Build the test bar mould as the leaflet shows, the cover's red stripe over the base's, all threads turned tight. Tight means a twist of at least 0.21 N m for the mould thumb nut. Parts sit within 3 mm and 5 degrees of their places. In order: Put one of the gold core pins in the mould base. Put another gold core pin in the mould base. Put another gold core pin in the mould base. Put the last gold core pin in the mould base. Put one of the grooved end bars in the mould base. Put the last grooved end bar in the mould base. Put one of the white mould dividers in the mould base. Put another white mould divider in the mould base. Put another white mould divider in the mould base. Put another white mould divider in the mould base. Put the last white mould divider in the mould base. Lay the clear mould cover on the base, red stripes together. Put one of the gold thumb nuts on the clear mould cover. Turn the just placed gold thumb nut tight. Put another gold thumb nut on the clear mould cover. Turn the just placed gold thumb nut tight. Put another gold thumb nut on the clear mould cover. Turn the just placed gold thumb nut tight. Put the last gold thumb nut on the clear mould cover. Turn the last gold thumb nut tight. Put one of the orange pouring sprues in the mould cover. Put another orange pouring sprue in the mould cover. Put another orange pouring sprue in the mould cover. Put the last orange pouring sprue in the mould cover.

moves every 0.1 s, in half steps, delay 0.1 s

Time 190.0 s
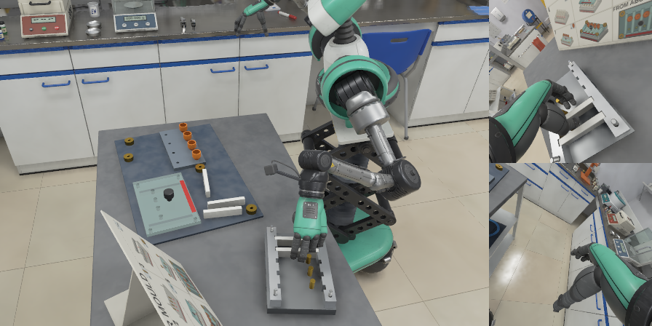C538 R512662667500600500400500502096t515488623i521606624m504606625r487607622l472604602e586662716 L538699420496600498509502600023t515472624i524434625m506435625r490460566l479461559e613691475

L484460517500510500500
L468464534501520498500
L452472551501530498500
L442482564501534498500
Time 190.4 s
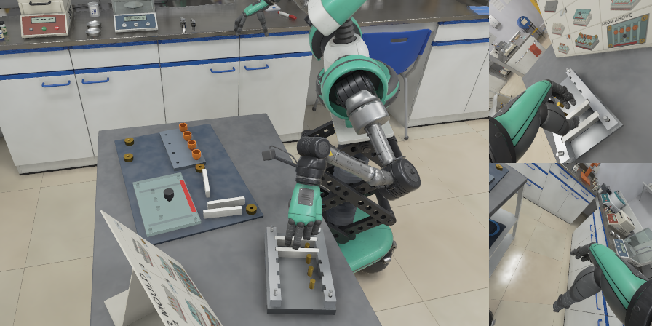C538 R513662667500600500400500502096t515488623i521606624m504606625r487607622l472604602e586662716 L532692426497600499522502598023t515472624i524434625m506435625r490460566l479461559e610688472

L439488567500536500500
L439490567500538500500
L439492567501538498500
L440496568501538498500e482482486
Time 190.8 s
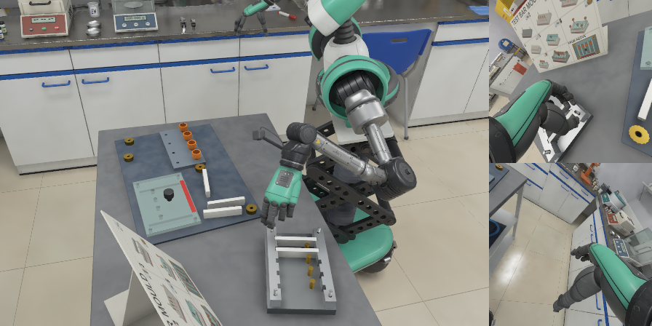C538 R512662667500600500400500502096t515488623i521606624m504606625r487607622l472604602e586662716 L522690439497600499543502590023t515472624i524434625m506435625r490460566l479461559e607687471

L439498565502538501500e482480486
L439498565502538501500
L439498567500536500500
L439500567500536500500
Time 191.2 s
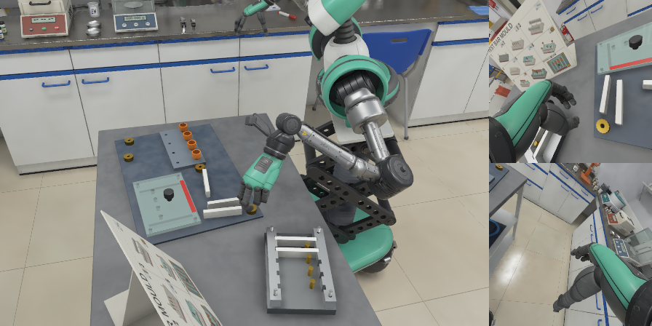C538 R513662667500600500400500502096t515488623i521606624m504606625r487607622l472604602e586662716 L508690454499600500567501574023t515472624i524434625m506435625r490460566l479461559e601681467

L439502567500538500500
L439504565500538500500
L439504565500536500500
L439506565502536501500
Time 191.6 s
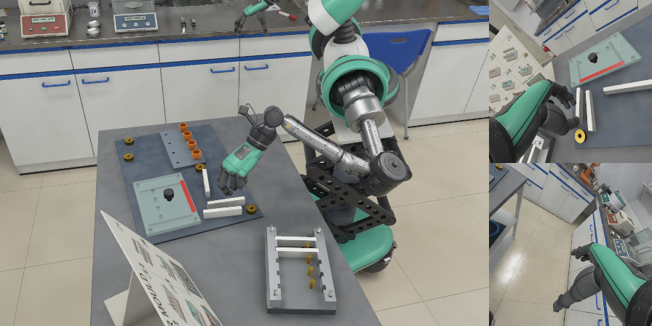C538 R512662667500600500400500502096t515488623i521606624m504606625r487607622l472604602e586662716 L496691468500600499584501554023t515472624i524434625m506435625r490460566l479461559e594675463

L439506567502538501500
L439510567502538501500
L441514566500536500500
L447518558499532502500
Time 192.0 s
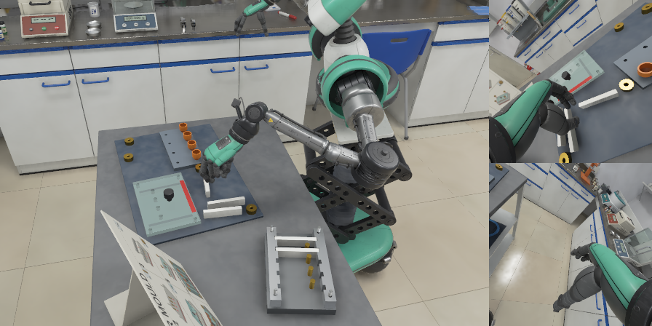C538 R512662667500600500400500502096t515488623i521606624m504606625r487607622l472604602e586662716 L484693482501600499595500531023t515472624i524434625m506435625r490460566l479461559e586664461

L456522546499526502500
L473528528502516501500
L487528514502508501500
L497520503
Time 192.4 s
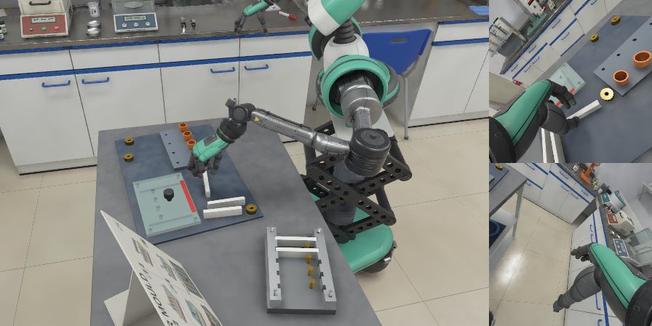C538 R512662667500600500400500502096t515488623i521606624m504606625r487607622l472604602e586662716 L478698488501600499598499518023t515472624i524434625m506435625r490460566l479461559e581656460

hold
hold
hold
L498510499
L498522499
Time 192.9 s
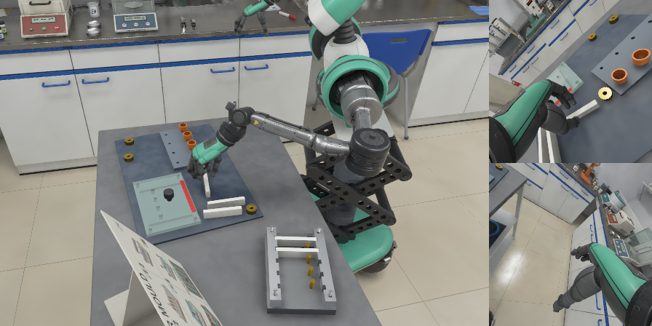C538 R512662667500600500400500502096t515488623i521606624m504606625r487607622l472604602e586662716 L478699489500600499598500518023t515472624i524434625m506435625r490460566l479461559e581656460

L500526500
L500522500501500503500
L500514500
L500510500
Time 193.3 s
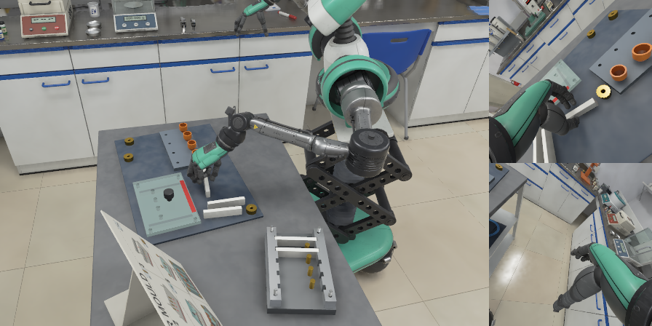C538 R512662667500600500400500502096t515488623i521606624m504606625r487607622l472604602e586662716 L478704489500600500598500518023t515472624i524434625m506435625r490460566l479461559e581657460

hold
hold
hold
Lt500495500i500504500m500504500
hold
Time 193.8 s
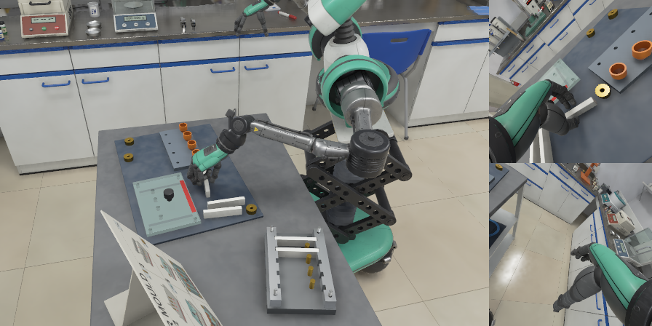C538 R512662667500600500400500502096t515488623i521606624m504606625r487607622l472604602e586662716 L478705489499600500598501518022t515472624i524434625m506435625r490460566l479461559e581657460

Li500504500
Lt500496500i500504500m500504500
Lt500496500i500504500
Lt500496500i500504500m500504500
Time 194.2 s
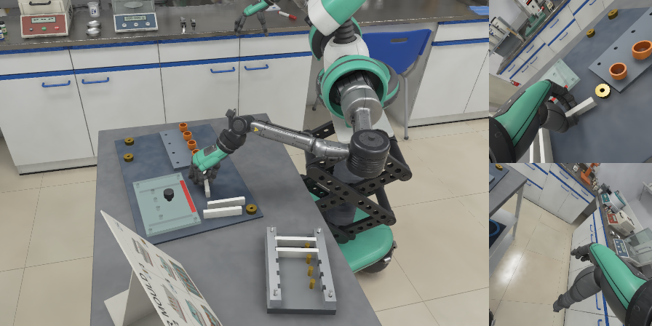C538 R512662667500600500400500502096t515488623i521606624m504606625r487607622l472604602e586662716 L478705489499600500598501518013t515467624i524439625m506439625r490460566l479461559e581657460

Lt501500500i500499500m500499500
Lt501488496i499505498m500505498r500500499l500500499
Lt503475489i498512495m500511494r500500497l501500497
Lt504467484i497517493m499516492
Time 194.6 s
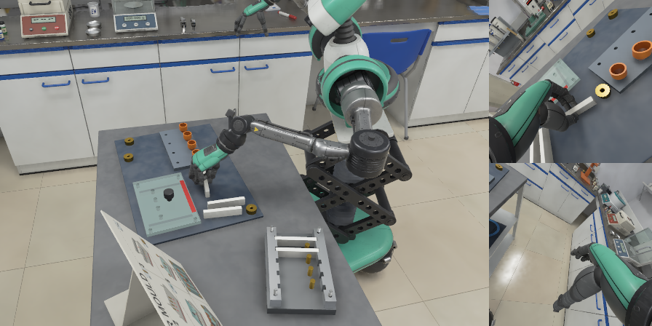C538 R512662667500600500400500502096t515488623i521606624m504606625r487607622l472604602e586662716 L478705489499600500598501518007t515463624i524441625m506441625r490460565l479461558e581657460

Lt504469485r500500497l501499497
Lr500500497
Lr500500497l501499498
Lr500500497l500500498
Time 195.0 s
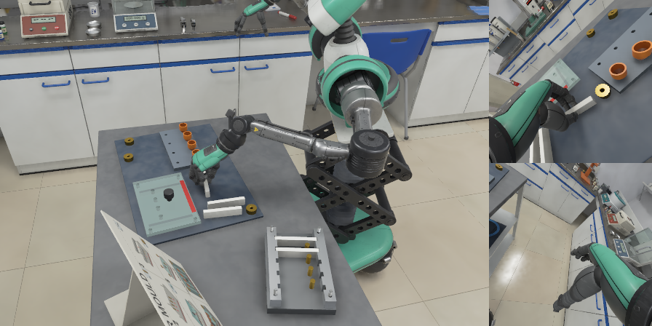C538 R512662667500600500400500502096t515488623i521606624m504606625r487607622l472604602e586662716 L478705489499600500598501518006t515463624i524442625m505442624r490460561l479460555e581657460

hold
Lr500499498l502502502
hold
Ll502502503
Ll501502503
Ll501502503
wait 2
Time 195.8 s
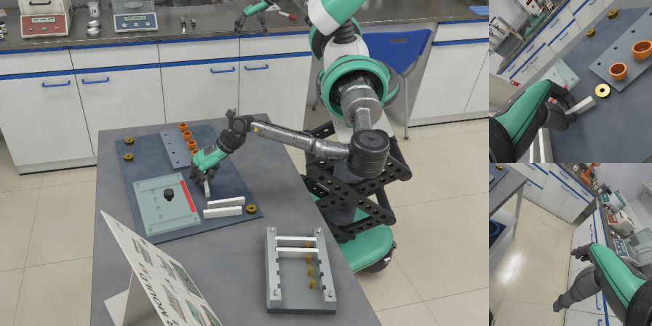C538 R512662667500600500400500502096t515488623i521606624m504606625r487607622l472604602e586662716 L478705489499600500598501518006t515463624i524442625m505442624r490459558l481464559e581657460

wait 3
L502486501
L503474499
L508460492500496500500
L518458479498490499500
L533458460500480500500e530536502
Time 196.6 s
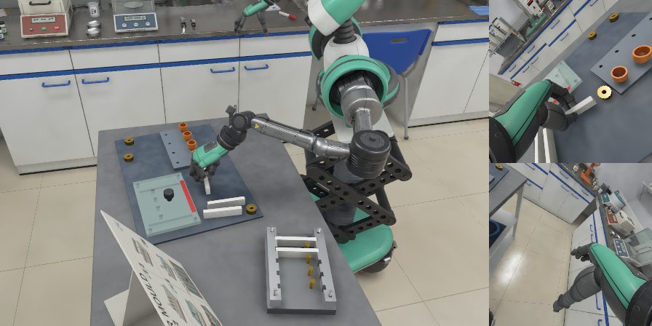C538 R512662667500600500400500502096t515488623i521606624m504606625r487607622l472604602e586662716 L478701488499600500598501518006t515463624i524442625m505442624r490459558l481464559e582658460

L549466441500470500500e539550506
L559474428500462500500
L563480425498460499500
L561482424498462499500
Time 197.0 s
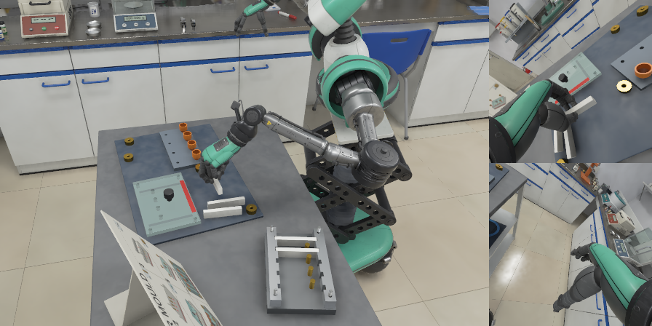C538 R512662667500600500400500502096t515488623i521606624m504606625r487607622l472604602e586662716 L488693475498600500592502540006t515463624i524442625m505442624r490459558l481464559e591671462

L562484426498462499500
L563486425500462500500
L563488425500460500500
L563490425498460499500
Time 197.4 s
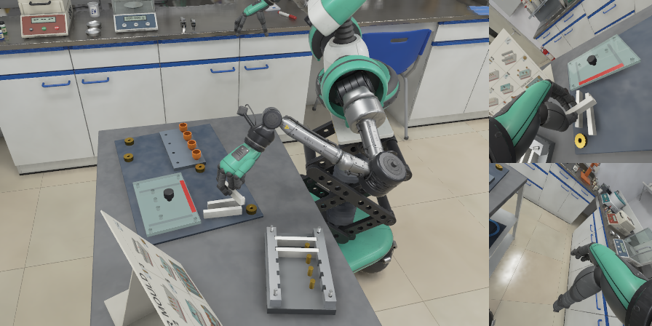C538 R512662667500600500400500502096t515488623i521606624m504606625r487607622l472604602e586662716 L500690460498600499578502562006t515463624i524442625m505442624r490459558l481464559e598680465

L563492425498460499500e526514511
L561492424498462499500
L561492424498462499500
L562494426498460499500
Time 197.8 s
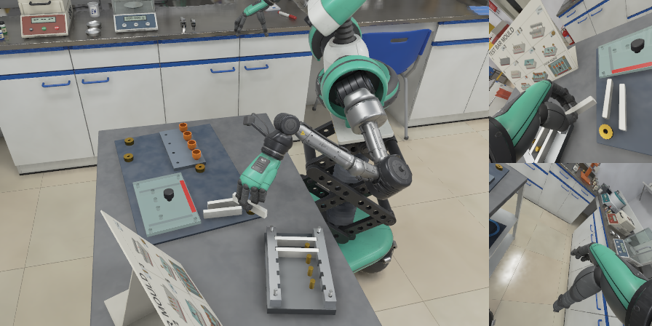C538 R512662667500600500400500502096t515488623i521606624m504606625r487607622l472604602e586662716 L512688445497600498559503581006t515463624i524442625m505442624r490459558l481464559e603683468

L562496426498460499500
L561498424498460499500
L561498424498462499500
L561502424498462499500e514498504
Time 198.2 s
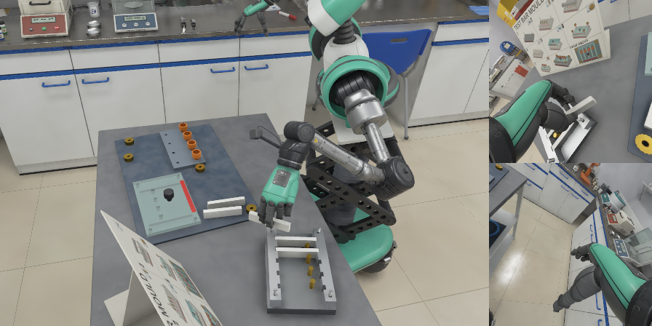C538 R512662667500600500400500502096t515488623i521606624m504606625r487607622l472604602e586662716 L524688429498600497534503594006t515463624i524442625m505442624r490459558l481464559e605685469

L559504428498462499500
L554510434496466498500
L545516445496472498500
L528524464498482499500
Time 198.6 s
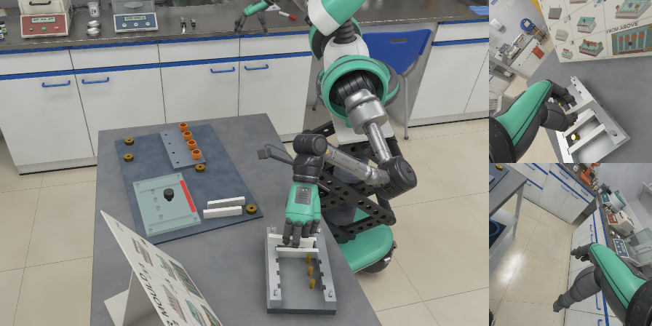C538 R513662667500600500400500502096t515488623i521606624m504606625r487607622l472604602e586662716 L536689415499600496511504599006t515463624i524442625m505442624r490459558l481464559e607685470

L513526484500490500500
L504518495
L503506499498498499500
L500500500
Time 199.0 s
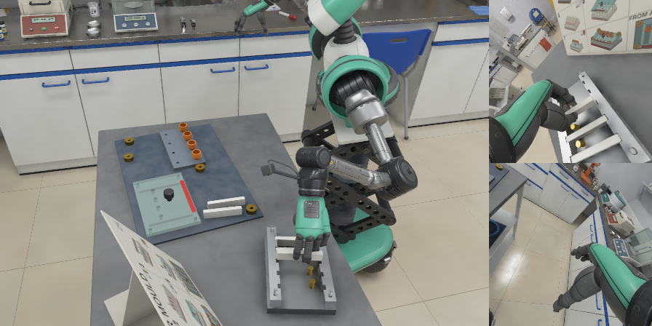C538 R512662667500600500400500502096t515488623i521606624m504606625r487607622l472604602e586662716 L538693412499600495504505600006t515463624i524442625m505442624r490459558l481464559e608686471

hold
hold
hold
L500502500
L500504500499502502500
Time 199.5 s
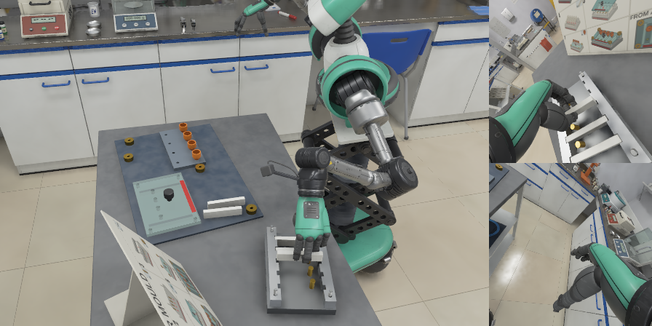C538 R512662667500600500400500502096t515488623i521606624m504606625r487607622l472604602e586662716 L538694412500600495504505600006t515463624i524442625m505442624r490459558l481464559e608686471

L500506500
L500506500
L499510502
L500512500
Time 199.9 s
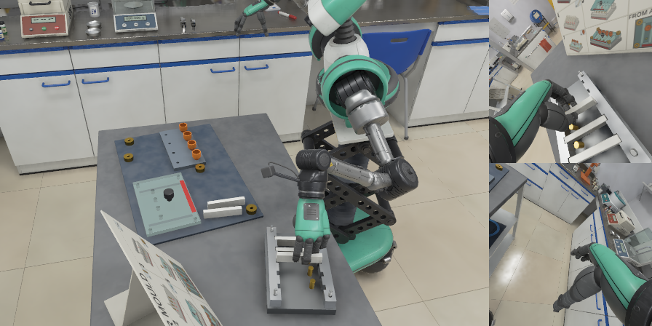C538 R512662667500600500400500502096t515488623i521606624m504606625r487607622l472604602e586662716 L538695412499600495504505600006t515463624i524442625m505442624r490459558l481464559e609687472

L502508501
hold
hold
hold
L500508500
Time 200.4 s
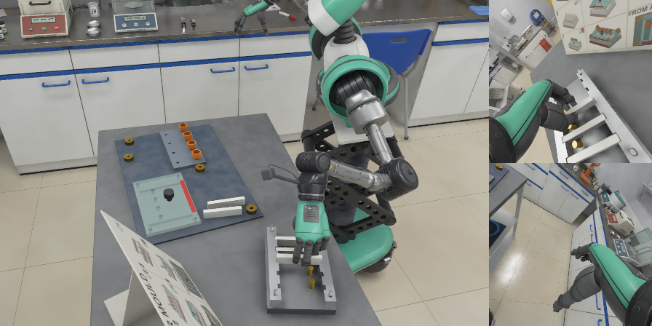C538 R512662667500600500400500502096t515488623i521606624m504606625r487607622l472604602e586662716 L538697412499600495504506600006t515463624i524442625m505442624r490459558l481464559e609688472

L500516500501498498500
L500520500
L500518500
L500514500e507500503
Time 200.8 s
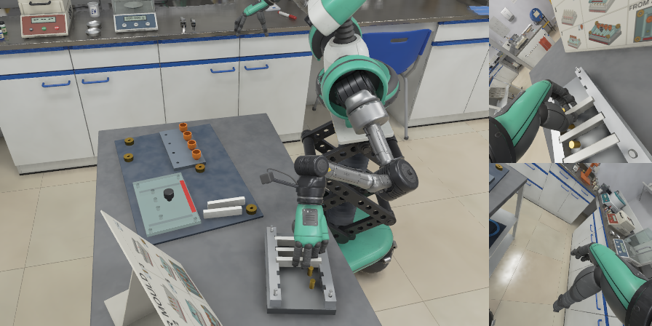C538 R512662667500600500400500502096t515488623i521606624m504606625r487607622l472604602e586662716 L538700412500600495504505600006t515463624i524442625m505442624r490459558l481464559e610689473

L500508500e506498501
hold
hold
hold
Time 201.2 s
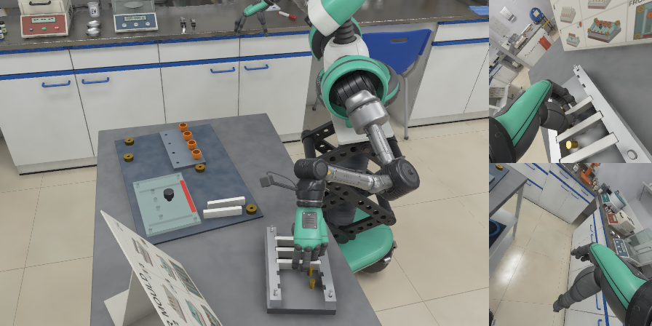C538 R512662667500600500400500502096t515488623i521606624m504606625r487607622l472604602e586662716 L538701412500600495504505600006t515463624i524442625m505442624r490459558l481464559e611689473

hold
L500500500t502484494i498508497m500508497
Lt500499500i500501500m500501500
Lt500501500i500499500m500499500
Lt500501500i500498500m500498500
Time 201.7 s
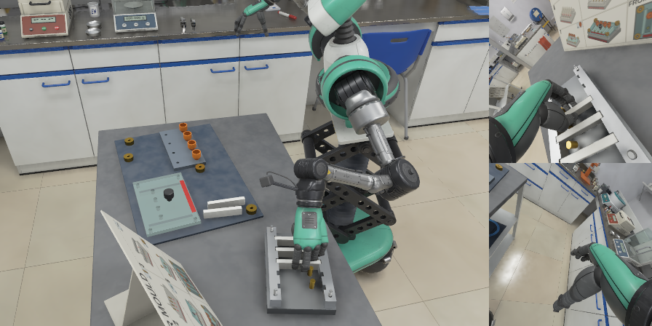C538 R512662667500600500400500502096t515488623i521606624m504606625r487607622l472604602e586662716 L538701412500600495504505600008t515465624i524441625m505441625r490459558l481464559e611689473

Lt500501499m500498499
Lt500502500i500498500m500498500
Lt500503500i500497500m500498500
Lt500503500i500499500m500499500r500500501l500499500
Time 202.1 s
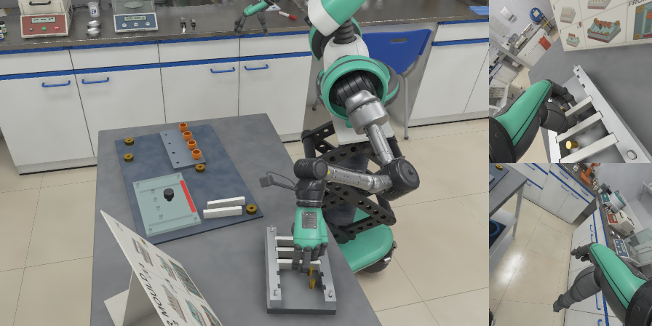C538 R512662667500600500400500502096t515488623i521606624m504606625r487607622l472604602e586662716 L538701412500600495504505600013t515467624i524438625m505439625r490459558l481464559e611689473

Lt500503500i500499500m501499500r500501503l499499500
Lr500502503
Lm501499500r500502503l500499500
Lr500500502
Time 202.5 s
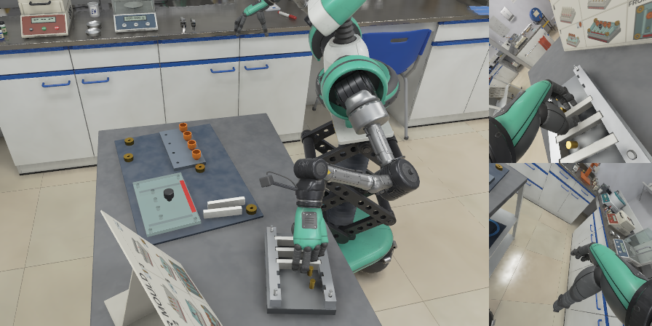C538 R512662667500600500400500502096t515488623i521606624m504606625r487607622l472604602e586662716 L538701412500600495504505600018t515470624i524437625m506437625r491461562l479463559e611689473

Lr500500502l500499500
L500498500i500499500m500499500r499499504l500498501
L500486500t501496500i500502500m500501500r499499502
L499472502t500499501i500501501m500501501r500499502
L492462508t501496500i499502500m500501500r500499500
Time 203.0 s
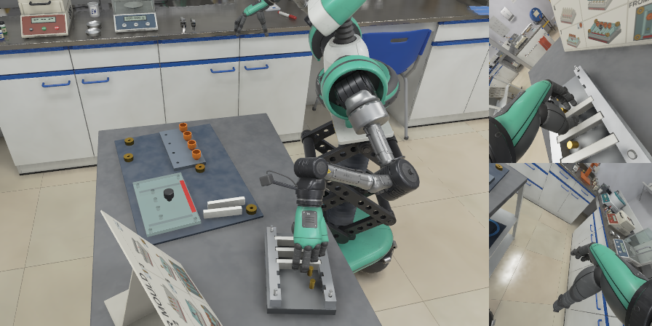C538 R512662667500600500400500502096t515488623i521606624m504606625r487607622l472604602e586662716 L538699412500600495504505600015t515468624i524438626m506437625r490460565l479461560e610688472

L481460520500498500500t500501500i500499500r500500501
L457464540502494501500t500502500i500499500
L437472560502492501500
L424482572503490499500m500499501e454458470
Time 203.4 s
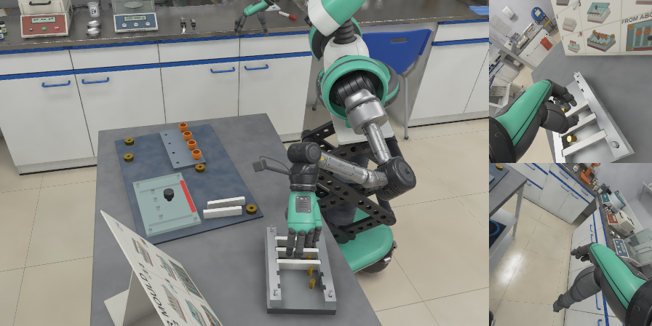C538 R513662667500600500400500502096t515488623i521606624m504606625r487607622l472604602e586662716 L531692419499600495500505600016t515469624i524437626m506438625r490460566l479461560e604684468

L419488576503490499500
L417492577503490499500
L417496577504490502500
L417498577504488502500
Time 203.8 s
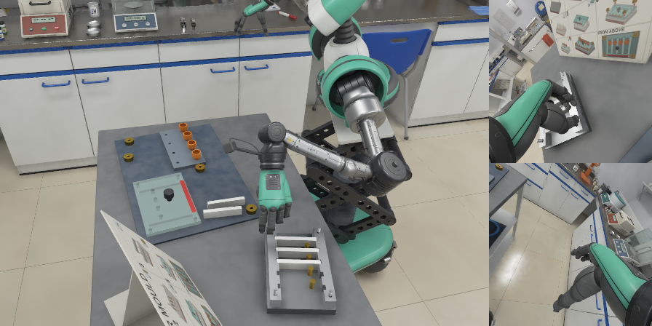C538 R512662667500600500400500502096t515488623i521606624m504606625r487607622l472604602e586662716 L514691435500600496493504600017t515469624i524437626m506437626r490460566l479461560e593674463

L417502577504490500500
L419506576504490500500
L424512572504490502500
L436520562504490502500e433386510
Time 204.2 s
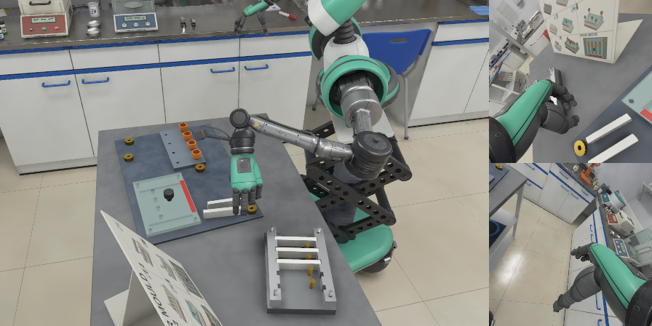C538 R512662667500600500400500502096t515488623i521606624m504606625r487607622l472604602e586662716 L499692451501600498485503599017t515469624i524437626m506437626r490460566l479461560e578651460

L450526550504492502500
L468534530
L484532513
L497522503
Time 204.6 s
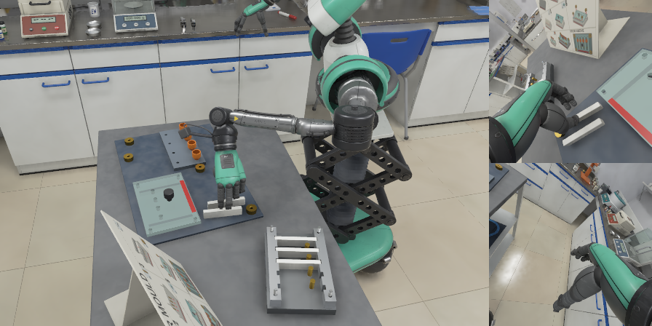C538 R512662667500600500400500502096t515488623i521606624m504606625r487607622l472604602e586662716 L492697458501600498481502598017t515469624i524437626m506437626r490460566l479461560e570641463

hold
hold
hold
L500510500
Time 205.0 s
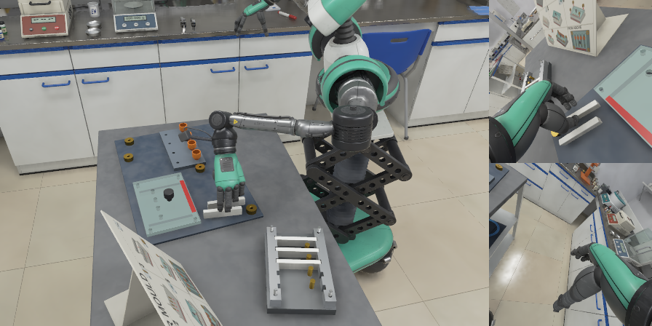C538 R512662667500600500400500502096t515488623i521606624m504606625r487607622l472604602e586662716 L492699458500600499482501598017t515469624i524437626m506437626r490460566l479461560e569641463

L500522500
L500526500
L500522500
L500514500
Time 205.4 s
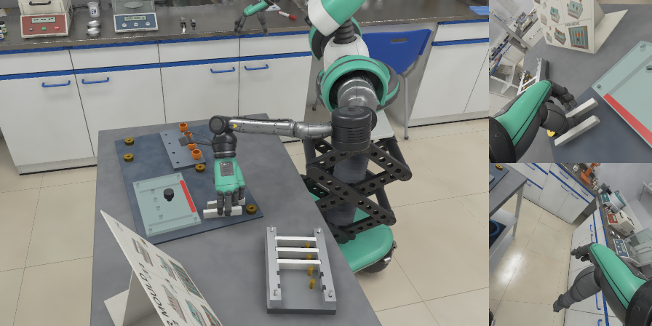C538 R512662667500600500400500502096t515488623i521606624m504606625r487607622l472604602e586662716 L491704458500600499482501598017t515469624i524437626m506437626r490460566l479461560e569641463

L500510500
hold
hold
hold
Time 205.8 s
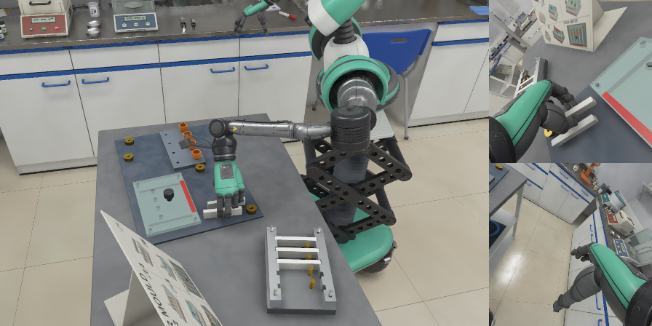C538 R512662667500600500400500502096t515488623i521606624m504606625r487607622l472604602e586662716 L491705458500600499482501598017t515469624i524437626m506437626r490460566l479461560e568641463

Lt500497500i500504500m500503500
Lt500495500i500506500m500506500
Lt500495500i500506500
Lt500496500i500507499m500506499
Lt501494498i499504498m500503498
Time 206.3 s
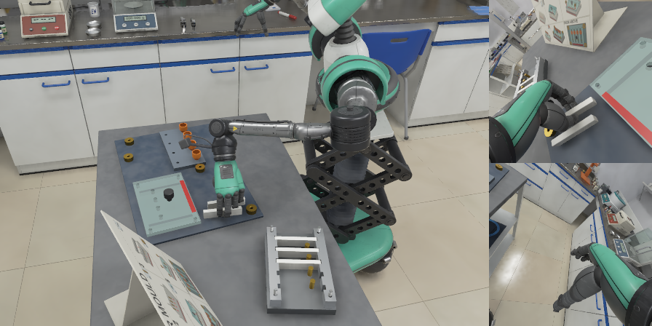C538 R512662667500600500400500502096t515488623i521606624m504606625r487607622l472604602e586662716 L491705458500600499482501598009t515466625i524442626m506442626r490460566l479461560e568641463

Lt502480492i498509496m500508495r500500498l500500498
Lt504468485i497514493m499513492r500500497
Lt504467484i497517493m499516492r500500497l501500497
Lr500500497
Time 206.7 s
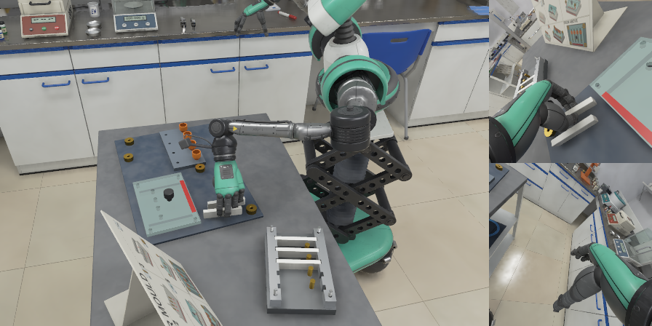C538 R512662667500600500400500502096t515488623i521606624m504606625r487607622l472604602e586662716 L491705458500600499482501598006t515464624i524443625m506442625r490460563l479461557e568641463

Lr500500497l501499497
Lr500500497
Lr500500497l500500498
Lr500499497l500500498
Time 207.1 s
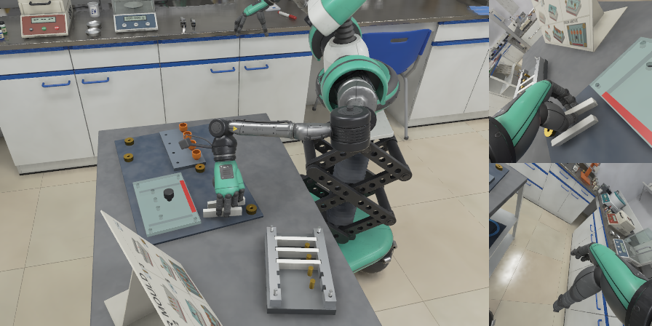C538 R512662667500600500400500502096t515488623i521606624m504606625r487607622l472604602e586662716 L491705458500600499482501598006t515464624i525444625m507442625r490460560l479460555e568641463

hold
Lt505468484l502502503
Ll502502503
Ll502502503
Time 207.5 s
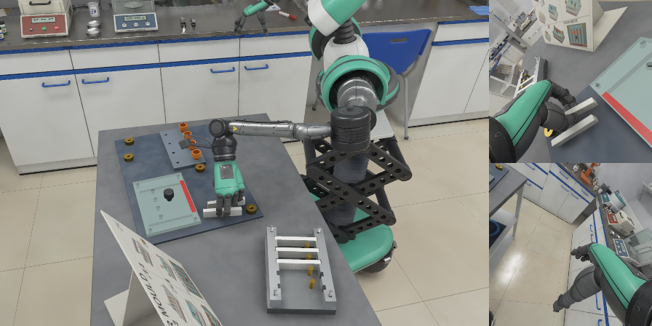C538 R512662667500600500400500502096t515488623i521606624m504606625r487607622l472604602e586662716 L491705458500600499482501598006t515464624i525443625m507442625r490459558l480462555e568641463

Lm498517491l502502503
hold
Ll501501502
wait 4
L502486501
L503472499
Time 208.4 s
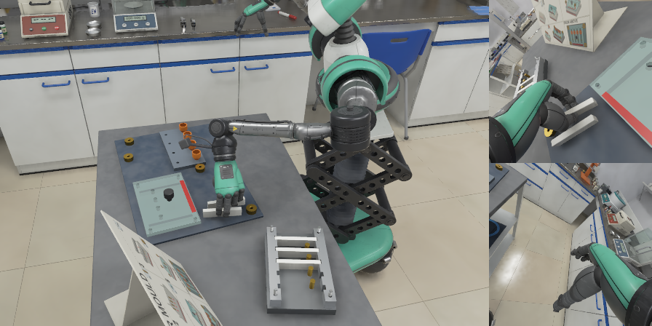C538 R512662667500600500400500502096t515488623i521606624m504606625r487607622l472604602e586662716 L491705458500600499482501598006t515464624i525443625m508442625r490459558l481464558e569641463

L507458494
L513452486500502500500
L530452465
L548456444500504500500
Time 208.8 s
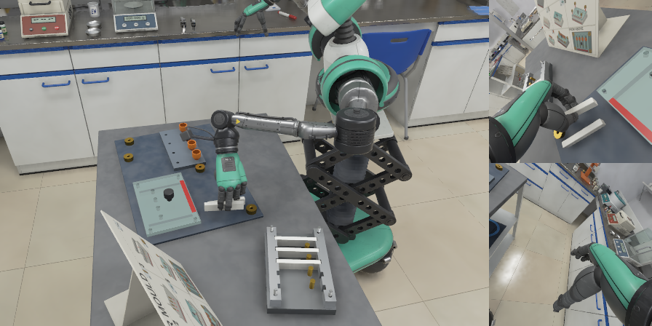C538 R512662667500600500400500502096t515488623i521606624m504606625r487607622l472604602e586662716 L494695455500600499483501598006t515464624i525443625m508442625r490459558l481464558e574644462

L563466429498506499500
L570472423498506499500e561618500
L571480420498506499500e553602509
L574482419496506498500e551576513
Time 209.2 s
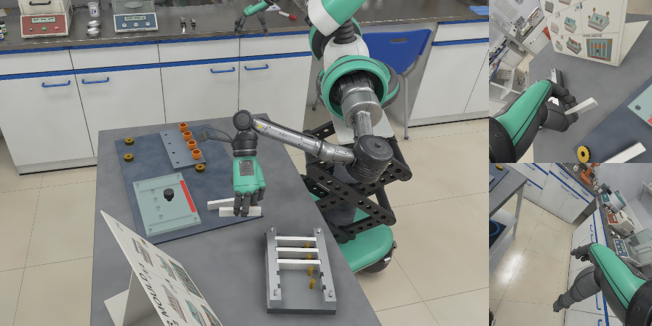C538 R512662667500600500400500502096t515488623i521606624m504606625r487607622l472604602e586662716 L507689439499600500487500599006t515464624i525443625m508442625r490459558l481464558e586666461

L575486417496506498500
L575488417496506500500
L576492415496506500500
L576496415496506498500
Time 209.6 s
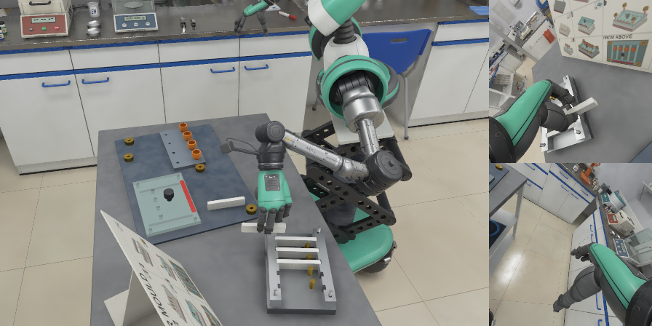C538 R512662667500600500400500502096t515488623i521606624m504606625r487607622l472604602e586662716 L519687425499600498491502600006t515464624i525443625m508442625r490459558l481464558e593675463

L575500417496506498500
L571506421
L560514432496504500500
L546522448e526512511
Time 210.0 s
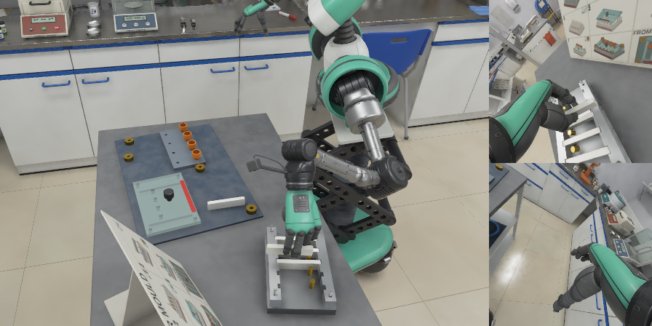C538 R512662667500600500400500502096t515488623i521606624m504606625r487607622l472604602e586662716 L533687408499600497494503600006t515464624i525443625m508442625r490459558l481464558e599682466

L529530469
L513530486498502499500
L502520496
hold
